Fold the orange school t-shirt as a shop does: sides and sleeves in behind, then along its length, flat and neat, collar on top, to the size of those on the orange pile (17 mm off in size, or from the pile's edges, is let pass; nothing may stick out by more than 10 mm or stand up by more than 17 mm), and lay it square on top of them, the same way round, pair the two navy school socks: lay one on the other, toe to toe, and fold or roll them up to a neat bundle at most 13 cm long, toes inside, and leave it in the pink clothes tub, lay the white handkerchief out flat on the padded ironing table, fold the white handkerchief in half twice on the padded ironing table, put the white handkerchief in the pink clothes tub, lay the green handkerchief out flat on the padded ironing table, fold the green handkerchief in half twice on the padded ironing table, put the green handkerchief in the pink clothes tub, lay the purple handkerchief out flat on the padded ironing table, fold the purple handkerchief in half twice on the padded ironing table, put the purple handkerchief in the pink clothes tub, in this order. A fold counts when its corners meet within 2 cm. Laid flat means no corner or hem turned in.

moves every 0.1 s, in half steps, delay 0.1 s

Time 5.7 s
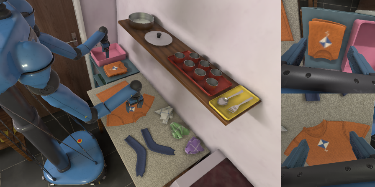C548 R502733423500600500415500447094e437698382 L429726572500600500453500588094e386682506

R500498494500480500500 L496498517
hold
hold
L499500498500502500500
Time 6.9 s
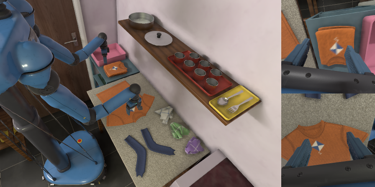C548 R500741423500600500422500438081e435699381 L429736560500600500480500598081e383689497

R491536504 L500542434500534500500
R491536504500498500496 L502542436500534500496
R491534502 L502542435500534500500
R493534502500500500495 L501542432500534500495
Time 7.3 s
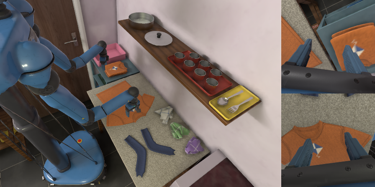C548 R498751424500600500422500437073e432700379 L430747543500600500511500599072e377697483

R493534504 L500542434500534500500
R491534504502500500496 L502542435498536500496
R491534502 L502542435498536500500
R493534502500500498495 L500542434500534500496
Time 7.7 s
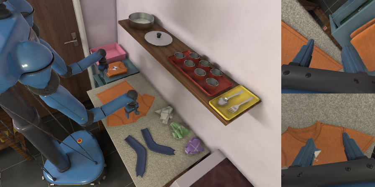C548 R497757424500600500422500437064e431701379 L430755530500600500535500594063e373700476

R491536504 L500542434500534500500
R491536504500498500496 L500540434500534500495
R493534502 L502540435500534500500
R493532502500500500496 L502542435500534500496
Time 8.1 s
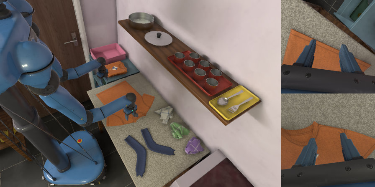C548 R495766425500600500423500436055e430701379 L430764515500600500558500581054e368702467

R491534504 L502542436498534500500
R493532504 L501538440498532500500
R496518501 L499524463500520500500
R498504500 L499508487
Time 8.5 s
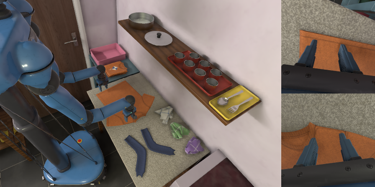C548 R493773426500600500423500437051e430701379 L431773502499600500576500565050e363704462

hold
hold
R500512502 L500510500
R500522502 L500520500499500498500
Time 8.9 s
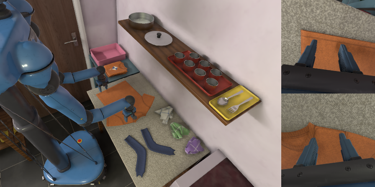C548 R493773426500600500423500437051e429701379 L431774501499600500577500564050e362704461

R500526500500498500500 L500524500
R498526500 L500524498
R498526501 L500522498
R498524501 L498520500
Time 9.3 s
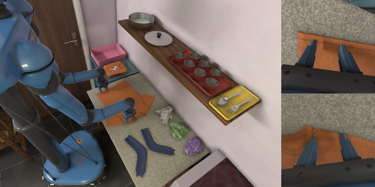C548 R493779426500600500423500436051e431701380 L431779501500600500577500564050e363704462

L498514500
R500502500
hold
hold
R500504500 L500504500
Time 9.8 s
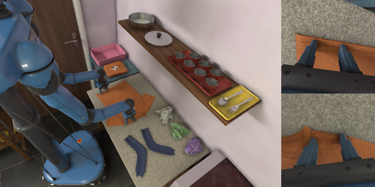C548 R493782426500600500423500436051e431700380 L431782501501600500577500564050e363704462

R500506500 L500506500
R500504500 L500504500
hold
hold
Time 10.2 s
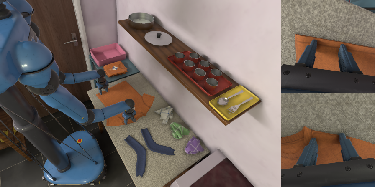C548 R493782426500600500423500436051e431700380 L431782501501600500577500564050e364704462

R500502500500500500492 L500502500500500500492
hold
hold
hold
hold
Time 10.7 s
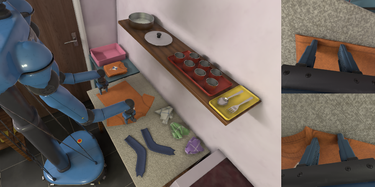C548 R493782426500600500423501436043e431700380 L431782501501600500577500564043e364704462

hold
R500502500500500502493 L500504500500500500493
hold
R500504500500500500500
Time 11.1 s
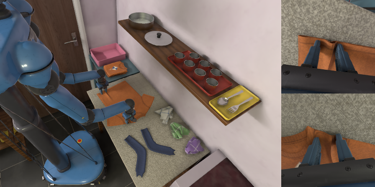C548 R493782426500600500423500436036e432700381 L431782501501600500577500564036e364704462

hold
R500502500500500500492 L500502500498500500492
hold
L500504500500500500500
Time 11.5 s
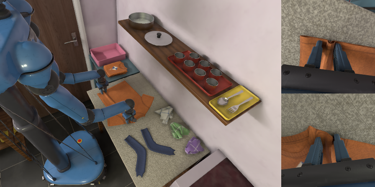C548 R493783426500600501423501436029e432700380 L431782501501600499577500564029e364704462

hold
R499502498498500500493 L500502500500500500492
hold
R500504500
hold
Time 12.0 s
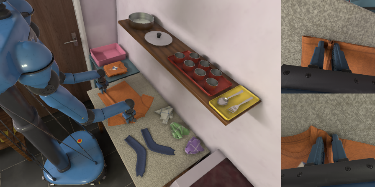C548 R493783426500600500423500436022e431700380 L431782501501600499577500564021e364704462

R500502500500500500492 L498504500500500500493
hold
hold
hold
R498504500500500500494 L500502500500500500494
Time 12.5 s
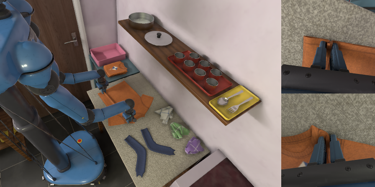C548 R493782426500600500423500436015e431700381 L431782501501600500577500564015e364704462

hold
hold
hold
L500504500500500502495
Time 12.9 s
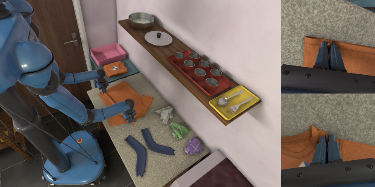C548 R493782426501600500423501436008e431700380 L431782501501600500577499564009e364704462

L500504500500500502495
hold
R500502500
hold
L498502500500500500490
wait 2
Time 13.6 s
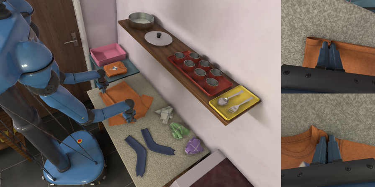C548 R493782426500600500423500436008e431700380 L431782501500600500577500564004e364704462

hold
hold
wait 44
R502490500 L500490500
R504476501 L501476502
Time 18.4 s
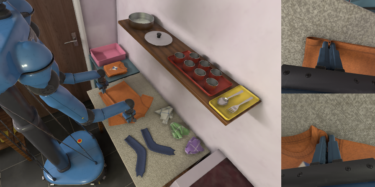C548 R493782426500600500423500436008e431700380 L431782501500600500577500564004e364704462

R505468503500500500495 L503468505
R505466503 L505466505
R509466506 L508466508
R512466509 L510466511
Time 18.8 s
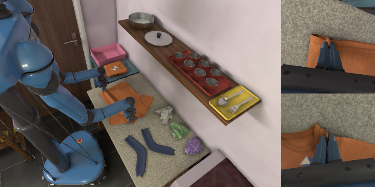C548 R494776427500600500423501436004e431700380 L431776502500600500577500564004e363704462

R514466510 L512468511
R514466510 L514468512
R514468512 L514466512
R512468511 L512466511
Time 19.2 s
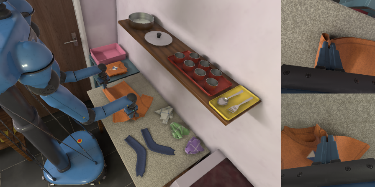C548 R497768429500600500423501436004e433699382 L434768505500600500577500564004e366703464

R512466509 L512466511
R512464509 L514466512
R514466510 L514466510
R514468512 L512466509
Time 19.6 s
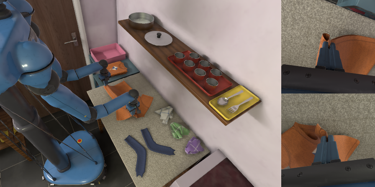C548 R499761431500600500423500436004e435699383 L437761507500600500577500564004e369703465

R514466512 L512466511
R512466509 L514466512
R514468510 L514468512
R517468513 L515470514
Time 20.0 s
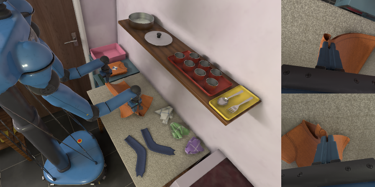C548 R502754434500600500423500436004e438697386 L440753509500600500577500564004e372702468

R517470515 L517470515
R517470515 L517468513
R517470513 L517468515
R517468515 L517470515
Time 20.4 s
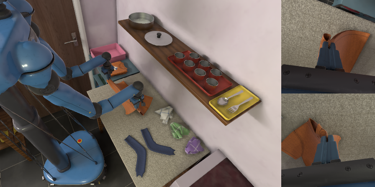C548 R506747437500600500423500436004e442695389 L443747512500600500577500564004e376700471

R515468514 L517470515
R515470512 L515470512
R511482507 L509482506
hold
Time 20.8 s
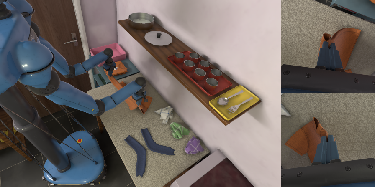C548 R510740440500600500423500436004e447692392 L447740516500600500577500564004e381698474

hold
hold
hold
hold
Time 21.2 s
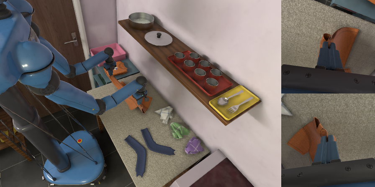C548 R510739440500600500423500436004e447691392 L448739516500600500577500564004e382698474

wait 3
R499498498 L500498500
R497500497 L498500500
R492506492502500499500 L491506494500500498500
R485512486503500497500 L483514487503500495500
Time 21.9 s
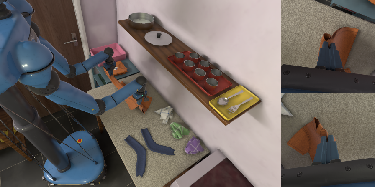C548 R510740440500600500423500436004e447692392 L448739516500600500577500564004e382698474

R480516482503500495500 L480516482505500495500
R478516482503500495500 L478514482505500495500
R478516482503500495500 L478514482503500495500
R479516484503500495500 L479516484503500495500
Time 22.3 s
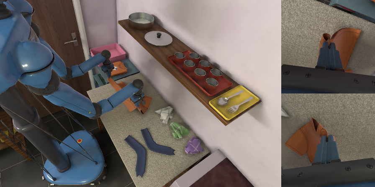C548 R506743437503600503423504436004e441696388 L444743512504600502577496564004e375701470

R483516485505500495500 L483518485505500495500
R485516488506500493500 L485516488506500493500
R485516488506500493500 L485514488506500493500
R485514486506500493500 L483514487506500493500
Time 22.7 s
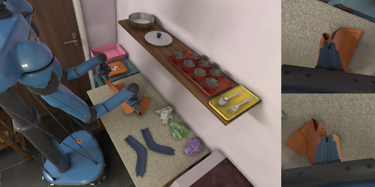C548 R502747433508599507424510436004e434699382 L440746509508599506577490563004e368703465

R483512485506500493500 L483514487506500493500
R483514485506500493500 L485514488506500493500
R485514488506500493500 L485514488506500493500
R485514488506500493500 L483514485506500493500
